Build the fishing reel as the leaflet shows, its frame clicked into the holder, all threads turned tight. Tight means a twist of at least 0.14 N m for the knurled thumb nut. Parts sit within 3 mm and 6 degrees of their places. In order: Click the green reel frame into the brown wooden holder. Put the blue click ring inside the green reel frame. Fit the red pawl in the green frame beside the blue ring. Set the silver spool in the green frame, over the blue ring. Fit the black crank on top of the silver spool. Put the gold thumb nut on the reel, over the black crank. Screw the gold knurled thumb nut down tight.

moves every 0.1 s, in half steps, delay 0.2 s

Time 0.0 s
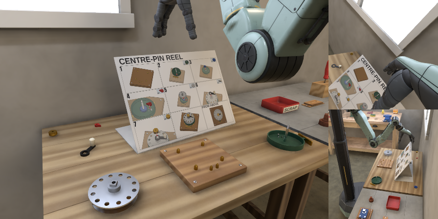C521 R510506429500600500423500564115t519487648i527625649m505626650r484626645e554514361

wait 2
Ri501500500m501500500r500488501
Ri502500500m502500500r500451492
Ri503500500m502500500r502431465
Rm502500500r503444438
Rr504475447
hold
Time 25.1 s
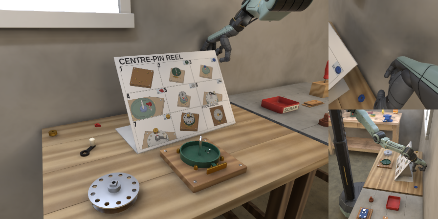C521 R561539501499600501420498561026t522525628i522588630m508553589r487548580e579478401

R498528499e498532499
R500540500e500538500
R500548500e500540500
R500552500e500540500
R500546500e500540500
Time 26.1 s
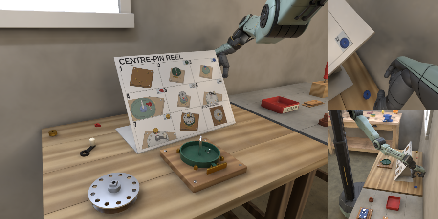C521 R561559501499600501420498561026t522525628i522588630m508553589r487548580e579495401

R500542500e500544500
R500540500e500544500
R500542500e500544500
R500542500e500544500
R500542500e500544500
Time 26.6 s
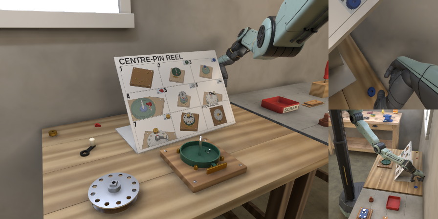C521 R561572501499600501420498561026t522525628i522588630m508553589r487548580e579510401

R500538500e498544499
R498528499e500542497
R498516499e498526499
hold
R500500500
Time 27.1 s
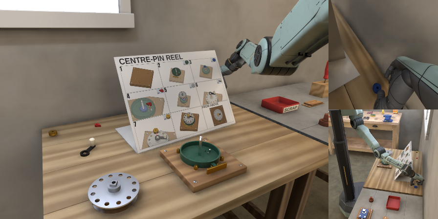C521 R560582501499600501421498561026t522525628i522588630m508553589r487548580e579521400

hold
hold
R500518500
R498534499
R498534499
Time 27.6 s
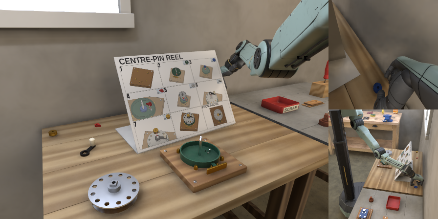C521 R560582501499600501420498561026t522525628i522588630m508553589r487548580e579520401

R500526500502502501500
R500514500
R501504498500500500500
hold
R500500500
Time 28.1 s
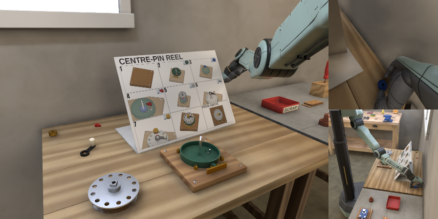C521 R560589501498600501421497561026t522525628i522588630m508553589r487548580e579520401

hold
Rt500501500i500498500
Rt500505500i500495500
hold
Rt500504500i500495500
Ri500495500
Rt500502500i500495500
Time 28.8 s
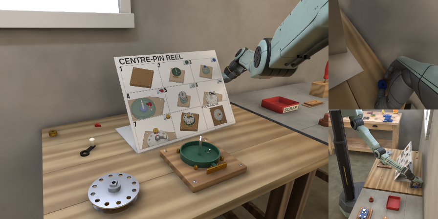C521 R560589501498600501421498561020t522529628i523584630m508553589r487548580e579520401

Rt500502500i501495500
Rt500503500i501495500
Rt500499500i500499500
Rt500502499i500498499m500500499r500500499
Rt501504498i501496498m500500496r500500496
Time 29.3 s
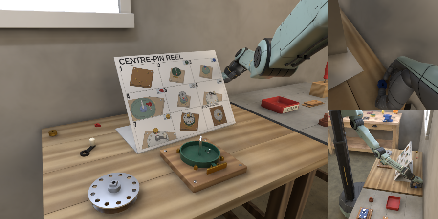C521 R560589501498600501421498561015t522531629i524577631m508553589r487548580e579520401

hold
Rt500504499i501494498m500500496r500500496
R500494500m500500496r500500497
R500488500m500500496r500500497
R500482500t500504498m500500496r500501497
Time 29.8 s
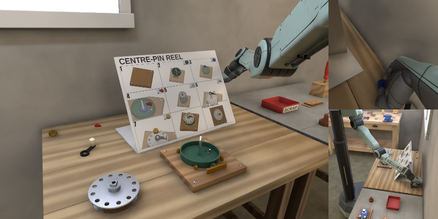C521 R560589501498600501421498561014t523532629i524578631m508553585r487548576e579520401

R500478500
R498474499m501500496r500501497
R500472500
R500476500m500501497r500501497
R500484500
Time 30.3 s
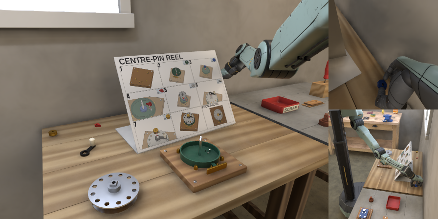C521 R560583501498600501421498561014t523532630i524578631m508553578r487550570e579521400

R498492499
Rr500501499
R500500500
hold
B499500500
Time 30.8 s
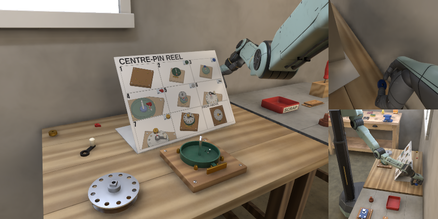C521 R560580501498600501421498561015t523532630i524578631m508554576r486551567e579521400

B491500500
B478500500
B466500501
B462500501
B466500500
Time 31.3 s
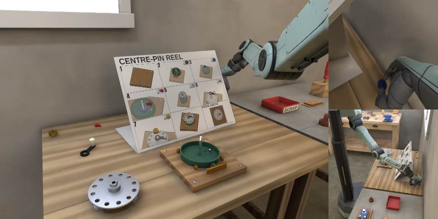C521 R565581497499600501421498561015t523532630i524578631m508554576r486551567e582521397

B477500500
hold
hold
hold
hold
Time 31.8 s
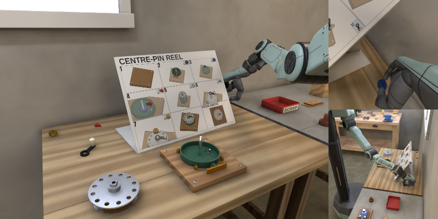C521 R575580488498600501421497561015t523532630i524578631m508554576r486551567e593521388

hold
R517494483
R531490469
R544484453
R551478441500502500500
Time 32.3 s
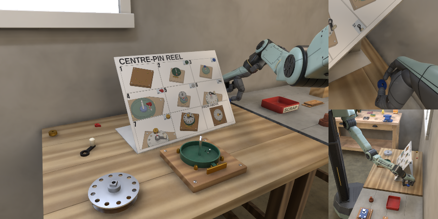C521 R577580486498600501421498561015t523532630i524578631m508554576r486551567e594523387

R552478431
R550476424497504500500
R544476419497504500500
R533474413
R523474407497502500500
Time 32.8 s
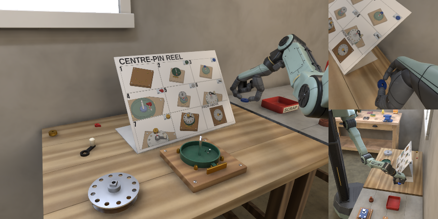C521 R591573468498600502423497563015t523532630i524578631m508554576r486551567e599538373

R508474403497504500500
R495476400497504500500
R479478400497504500500
R467480399496504499500
R458484400496504499500
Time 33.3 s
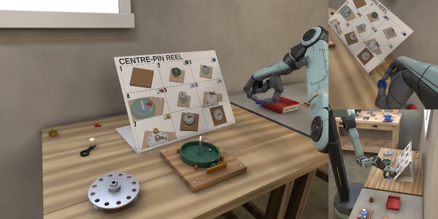C521 R592566439498600503425497566015t523532630i524578631m508554576r486551567e598555352

R451488402
R447490404497502500500
R444494404497504500500
R440498406497504500500
R435500409499504502500
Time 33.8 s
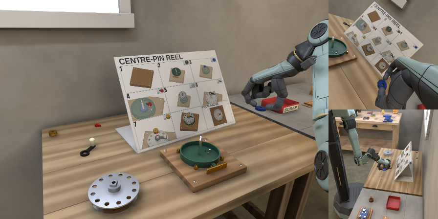C521 R581562415500600502427498569015t523532630i524578631m508554576r486551567e592562337

R426502417499504502500
R418504427
R415506440497502500500
R413506451499504502500
R413506461499504502500
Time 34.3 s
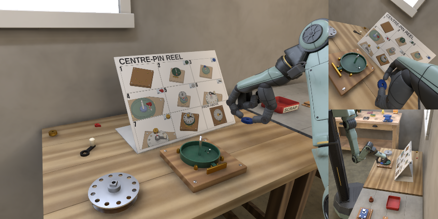C521 R561563392500600502430499572015t523532630i524578631m508554576r486551567e584568315

R415506468
R418506473499502502500
R424506481
R438506487
R457504493500500503500
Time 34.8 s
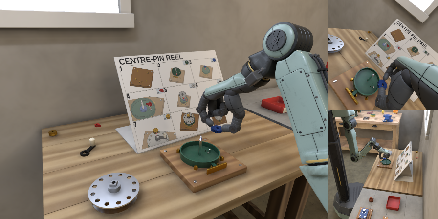C521 R537565382501600501433500574015t523532630i524578631m508554576r486551567e582568306

R474502494
R488500498
hold
hold
hold
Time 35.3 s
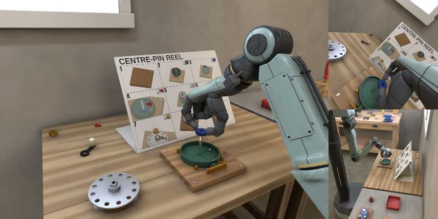C521 R529566381500600501433499574015t523532630i524578631m508554576r486551567e581568306

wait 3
R500502500
R500504500
R500506503
R500510503
R500522500
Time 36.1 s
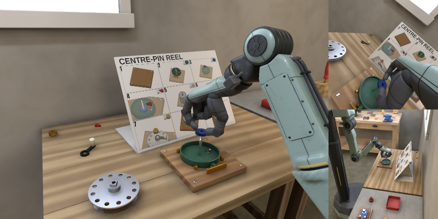C521 R529566381499600501433499574015t523532630i524578631m508554576r486551567e581568306

R500532500
R501536498
R501538498
R498536499
R498530499
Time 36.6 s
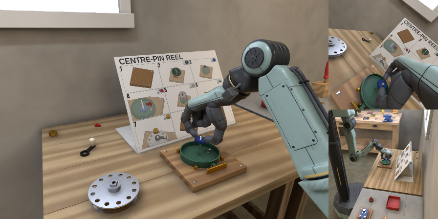C521 R529573381499600501433499574014t523532629i524578631m508554576r486551567e584568301

R500522500
R500516500
Rt500502498i501496498r500500501
R500502500m500500502r500499502
Rm500499504r500499503
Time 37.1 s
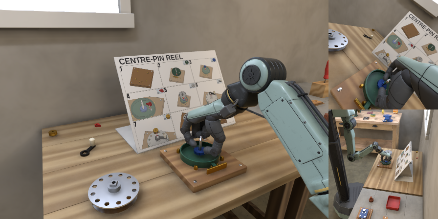C521 R529581381499600501433499574014t522532629i523578631m508554576r486551567e586568296

Rt500501499m500499504r500499503
R498500499i500497499
Ri500499500m500501499r500500499
Rt500499500i500501500m500501497
hold
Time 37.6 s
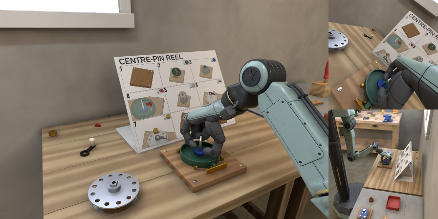C521 R529581381499600501433499574014t522532629i523578631m508553580r487550571e586568296

Rt500498500i500501500
Rt500496500i499505500m500499505r500499504
Rt500494500i499507499m500499508r500499507
Rt500496500m500499509r500499507
Rt500499500m500500506r500499505
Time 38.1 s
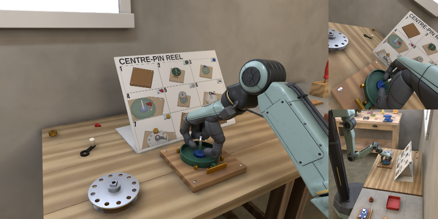C521 R529581381499600501433499574019t522529629i523582631m508553581r487549572e586568296

Rm500500504r500500503
R500498500r500500502
R500488500
R500480500
R500480500
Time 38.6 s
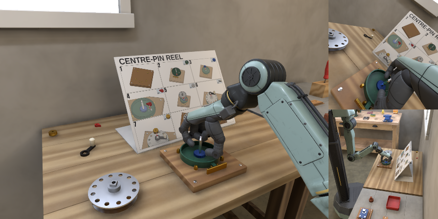C521 R529581381499600501433499574023t522527629i523586630m508552589r487549579e586568296

R500484500
hold
hold
R500500500
hold
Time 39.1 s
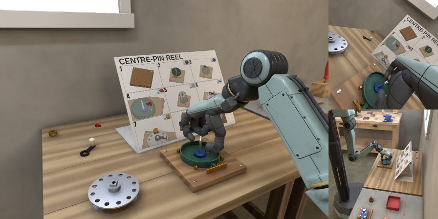C521 R529576381499600501433499574023t522527629i523586630m508552589r487549579e585568299

R500496500t500502500i500498500
R500476500t500505500i500495500
R497452497
R481434489i500496500
R460430480500502500500t500502500i500498500
R442452473500506500500t500497500
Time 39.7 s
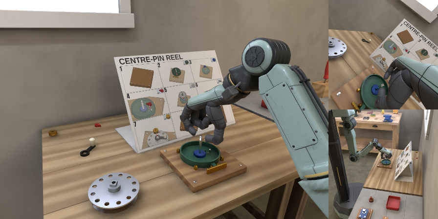C521 R527567380499600501433498574016t522531629i523581630m508552589r487549579e582568305

R428476468500508500500t500500499i500497499m500500499r500500499
R420488468500510500500t500501500i500500501m500500501r500500501
R418490471500512500500t500501500i500499500m500501500r500500501
R414492475499514502500t500501500i500501500m500500501
R403494479499518502500
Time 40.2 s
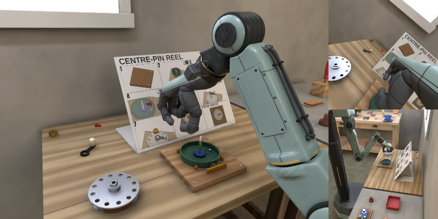C521 R507559372500600502440498580015t522532629i523579631m508552589r487548580e571567313

R393494484500520500500
R389494496500520500500
R387498508500520503500
R390500523500518503500
R394502540500518503500
